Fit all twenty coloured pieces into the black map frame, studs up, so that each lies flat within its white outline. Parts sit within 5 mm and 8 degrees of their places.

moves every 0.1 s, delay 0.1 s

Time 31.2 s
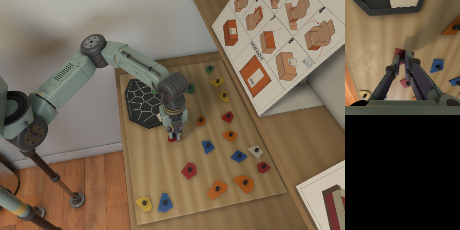C553 R499694379501600499598499522011e429647436

R485500562501534500500e464510521
R485500562501534500500e461496517
R485500562500534500500e462493514
R485499560500534500500e466502512
R485500557501531500500e472508510
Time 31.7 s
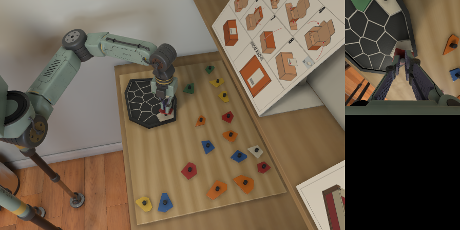C553 R492694412501600499593499462011e409649447

R488501548501526500500e478507507
R491503537501521500500e484507505
R494507524500515500500e491506503
R497514513501508500500
R499519505
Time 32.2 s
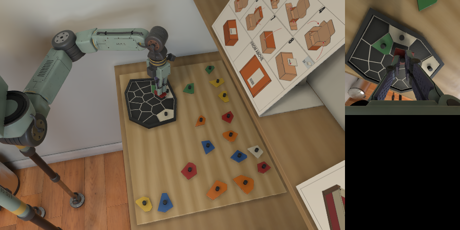C553 R486696434500600499568499427011e398653450

R500514500
R501505500500500500500
hold
R500499500
hold
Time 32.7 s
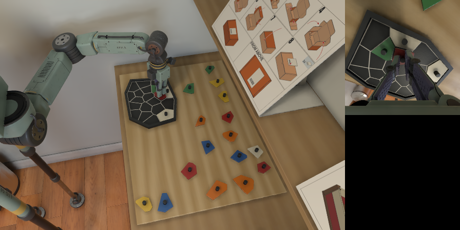C553 R486701436500600500566499425011e398656451

hold
R500501500
R500502501
R499503501
R499504501
R500504500
R500504500
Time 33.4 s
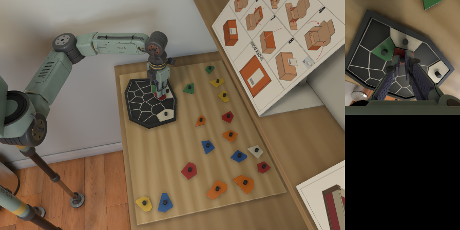C553 R485702436500600500566499425011e397657451

R500503500500500500508
hold
hold
hold
hold
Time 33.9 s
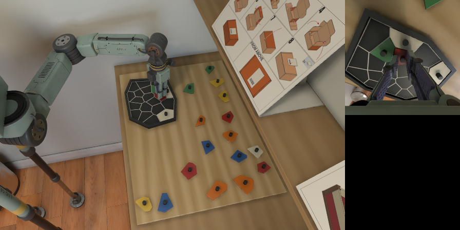C553 R485703436500600500566499425019e397658451

hold
R500486500
R502475501500499500500e505484497
R514478505502496499500
R529491509504492498507
R545498514505487497500
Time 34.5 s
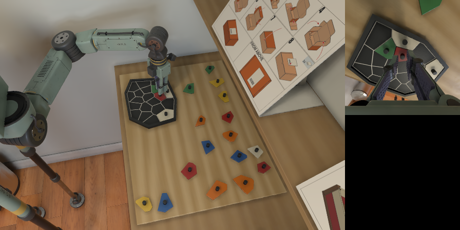C553 R488696437501600501568500427019e400653450

R554500519507484495500e543491485
R556502519507483494500
R550505517507485494500
R536510513505489495500
R524511510504493496500
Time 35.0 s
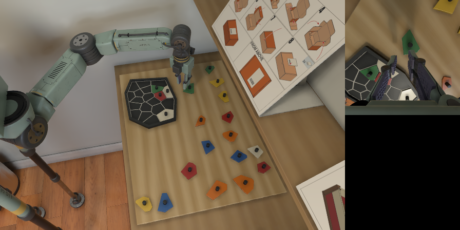C553 R513697445506599511584501447026e420651442

R512508506
R503504502501499499500
R500501500
hold
R500501500
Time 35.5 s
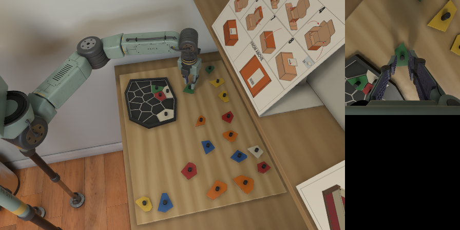C553 R519700448508599515588500452026e425653440

R501506502
R501511503
R501512502e499503501
R501509501500500500482
R500504501
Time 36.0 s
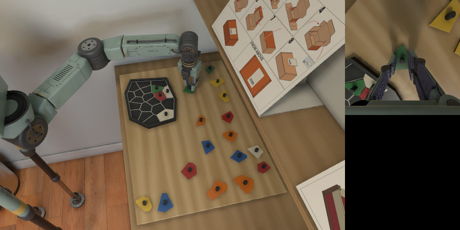C553 R520704449509599515588500452026e425655440

R500503501
hold
hold
R499487498
R497474495500499500500
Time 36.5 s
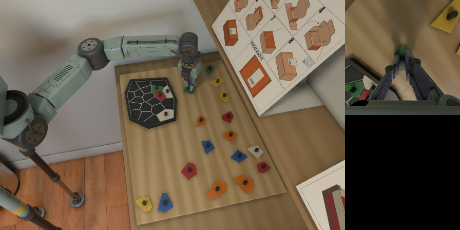C553 R520705449508599515588500452012e425655440

R492470490499491499500
R487477485497481499500e494487501
R481488480495469500500e490492503
R477494474494461500500e488496505
R474498471494457500500e487498506
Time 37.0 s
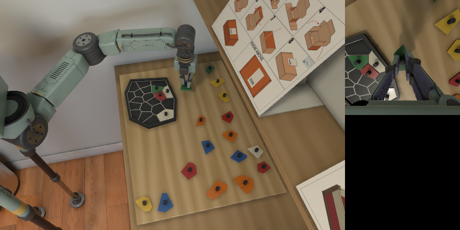C553 R513694442505599513599497483012e422649441

R473498471495457501500e489498505
R473499471495456501500e488497505
R473499471496456502500e485484503
R474499472497457503500e486480501
R473500471497456503500e488485501
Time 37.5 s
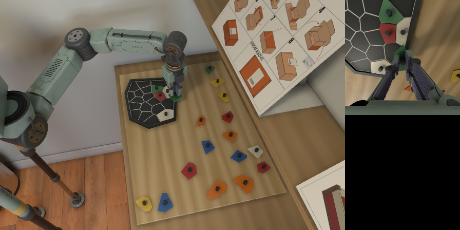C553 R499693427497600507582498557012e415646444

R474501471498457503500e489492502
R474501472499457504500e490491501
R474500471499456505500e491488500
R474501472500457505500e491487499
R477501474501462505500e493495501
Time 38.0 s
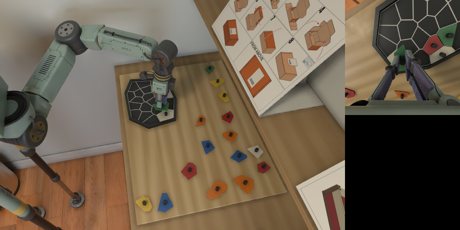C553 R486693412489599500518502598012e409640444

R480502477501466505500
R485504483500474504500
R489508489500482503500
R494514494500491502500
R498519497500496501500
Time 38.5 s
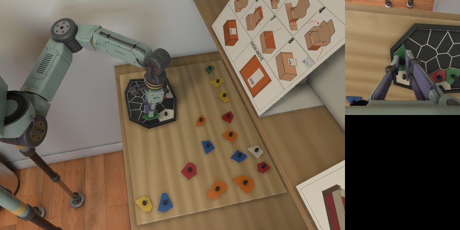C553 R477696403484599495470500595012e406638445

R500514499
hold
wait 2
R500500500
R500501500
R501503500
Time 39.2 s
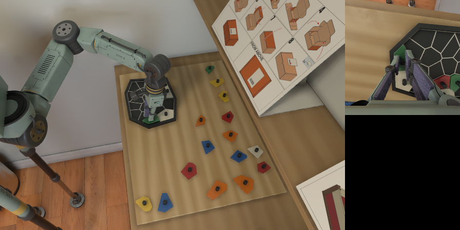C553 R477701402483598495469500595012e406640445

R501504500
R500504500
R500504500
R500504500500500500510
R500502500500500500507
